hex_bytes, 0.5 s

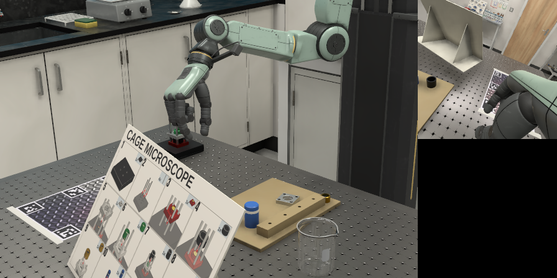R -49 524 1433, 16 96 -22, -76 -2 -65, 15, tips 19 32 149, 20 80 150, 8 52 89, -13 49 79. Camera 660, -1 36 93, 100 3 0

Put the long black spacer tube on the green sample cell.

C18A2FB4A7EE766808DF8800800800800800800800800800800800800
